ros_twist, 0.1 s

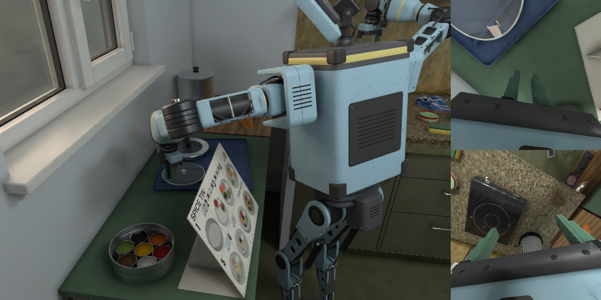R 354 -507 455, 0 0 -100, 0 100 0, 110. L 279 537 104, -1 0 -100, -99 -12 1, 22. Base. Camera -797 912 832, 77 -43 -48, -49 -87 0

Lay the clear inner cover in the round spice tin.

right_twist: {linear: {x: 0.000, y: 0.000, z: 0.000}, angular: {x: 0.00, y: 0.00, z: 0.00}}
right_gripper: {position: 0.110}
left_twist: {linear: {x: 0.176, y: -0.137, z: -0.002}, angular: {x: 0.00, y: 0.00, z: 0.00}}
left_gripper: {position: 0.022}
cmd_vel: {linear: {x: 0.000, y: 0.000}, angular: {z: 0.00}}
